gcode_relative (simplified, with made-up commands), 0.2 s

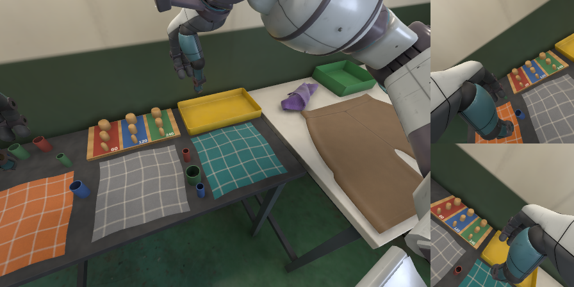R 611 -211 292, 0 0 -100, 100 0 0, 53, tips 22 21 153, 30 95 155, 6 95 154. L 565 140 301, 0 0 -100, -99 11 0, 53, tips 22 -21 153, 30 -95 155, 6 -95 154. Head -32 49. Camera 219 -41 530, 56 -35 -75, -52 -85 0

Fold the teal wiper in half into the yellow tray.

T1 G91 G1 X-9.9 Y-22.6 Z-6.9 A0.0 B0.0 C0.0 S34.5
T1 M100 (thumb) 0.9 16.7 -3.1
T1 M100 (index) -0.1 -10.2 -2.1
T1 M100 (middle) 0.0 -4.7 -1.2
T2 G91 G1 X-0.5 Y-39.0 Z-8.1 A-0.1 B0.2 C-1.2 S46.7
T2 M100 (thumb) -0.1 -0.8 -0.1
T2 M100 (index) 0.0 0.6 0.0
T2 M100 (middle) 0.0 0.6 -0.2
